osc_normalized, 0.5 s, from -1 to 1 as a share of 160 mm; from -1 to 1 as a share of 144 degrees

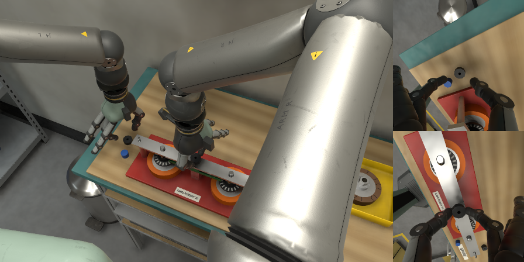R 495 -135 126, 6 -3 -100, 88 -48 7, 22, tips 0 -20 145, 23 100 131, 0 20 147, -23 99 132. L 588 87 67, -6 6 -100, 70 -71 -8, 44, tips 0 32 145, 23 -103 129, 0 -30 146, -23 -101 131. Base. Camera 80 -229 838, 57 12 -82, 16 -99 -4

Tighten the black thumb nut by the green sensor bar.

[0.001, 0.001, -0.001, 0.003, 0.001, -0.344, 0.89, 0.000, 0.013, -0.007, 0.000, -0.054, 0.033, 0.000, -0.020, -0.005, 0.000, -0.082, 0.053, 0.000, 0.000, 0.000, 0.000, 0.000, 0.000, 0.31, 0.000, 0.000, 0.000, 0.000, 0.000, 0.000, 0.000, 0.000, 0.000, 0.000, 0.000, 0.000, 0.000, 0.000, 0.000]
